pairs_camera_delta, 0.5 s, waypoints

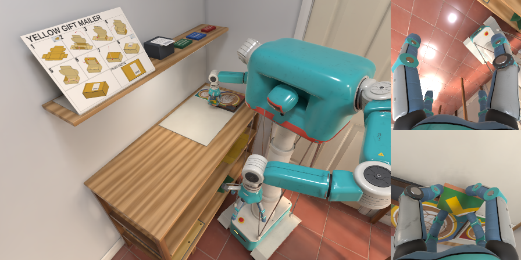R 140 -206 1595, 6 70 71, -54 -58 62, 55, tips 0 -34 122, 29 0 123, 0 35 123, -28 0 122. L 194 279 810, 5 75 66, -63 -49 60, 126, tips 0 73 123, 73 0 123, 0 -73 123, -73 0 123. Base. Camera 1797, -5 -75 -66

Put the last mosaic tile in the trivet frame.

R: position x=+110 y=+12 z=-8 rotation rx=+6.6 ry=+2.8 rz=+0.9 grip=-15 thumb thumb_x=+0 thumb_y=+14 thumb_z=-5 index index_x=-24 index_y=+1 index_z=-10 middle middle_x=+1 middle_y=-23 middle_z=-8 ring ring_x=+20 ring_y=+1 ring_z=-8 | L: position x=+0 y=+0 z=+0 | base forward=+0 left=+0 turn_left=+0.0
